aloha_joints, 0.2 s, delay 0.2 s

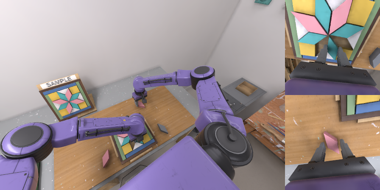R joints 87 52 68 91 -71 -77 63, 522 -281 52, 0 0 -100, 2 100 0, 48. L joints 89 -10 64 94 -71 -76 -58, 306 -130 52, 0 0 -100, -7 -100 0, 33. Torso joints 807. Base. Camera 115 -42 718, 53 -34 -77, -54 -84 0
[1.560, -0.175, 1.119, 1.632, -1.246, -1.320, -1.018, 0.35, 1.520, 0.899, 1.181, 1.590, -1.235, -1.342, 1.102, 0.51, 0.807, 0.000, 0.000, 0.000]

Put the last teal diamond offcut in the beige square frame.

[1.560, -0.176, 1.119, 1.630, -1.245, -1.320, -1.019, 0.51, 1.520, 0.898, 1.179, 1.587, -1.234, -1.343, 1.101, 0.00, 0.807, 0.000, 0.000, 0.000]
